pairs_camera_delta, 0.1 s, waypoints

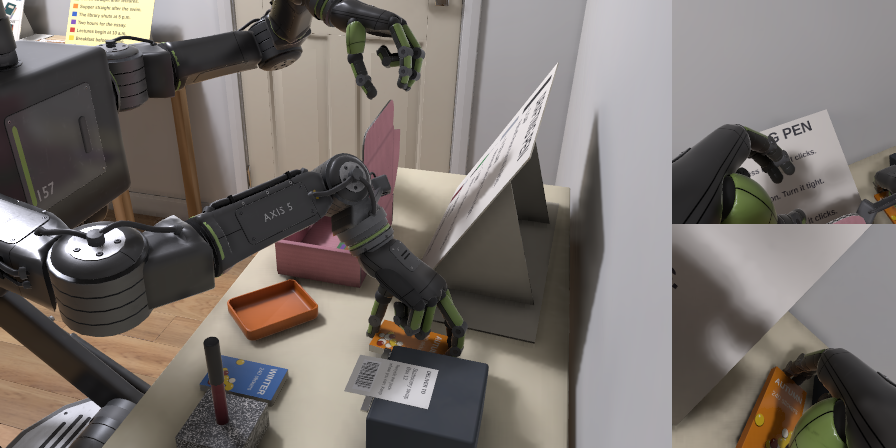R 97 148 816, -3 93 37, 91 18 -38, 90, tips 15 -5 125, 24 100 125, 6 100 125, -10 40 62, -21 39 56. L 72 -196 887, 18 98 -1, -88 17 44, 34, tips 15 -23 124, 24 -71 125, 6 -71 125, -10 -40 66, -21 -39 60. Base. Camera 561, -2 -87 -49

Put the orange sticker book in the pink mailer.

R: position x=-10 y=-35 z=-23 rotation rx=-0.3 ry=-0.4 rz=-0.3 grip=-14 thumb thumb_x=+1 thumb_y=+19 thumb_z=+2 index index_x=-1 index_y=-11 index_z=+2 middle middle_x=+0 middle_y=-9 middle_z=+0 ring ring_x=+0 ring_y=+0 ring_z=-3 little little_x=+0 little_y=+0 little_z=-3 | L: position x=-1 y=+0 z=+0 rotation rx=-0.4 ry=+0.0 rz=+0.0 thumb thumb_x=+0 thumb_y=+0 thumb_z=+0 index index_x=+0 index_y=+0 index_z=+0 middle middle_x=+0 middle_y=+0 middle_z=+0 ring ring_x=+0 ring_y=-1 ring_z=+0 little little_x=+1 little_y=+0 little_z=-1
